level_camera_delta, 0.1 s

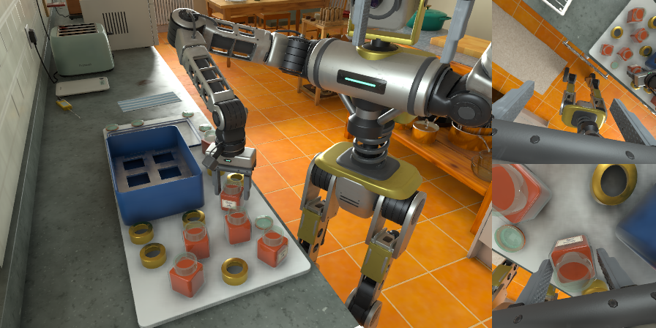R -39 554 726, 0 100 0, -96 0 28, 64. L 206 134 499, 0 100 0, -74 0 67, 110. Base. Camera 615, 0 54 84, 100 1 0

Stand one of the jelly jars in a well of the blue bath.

R500500500500500500460 L500500500
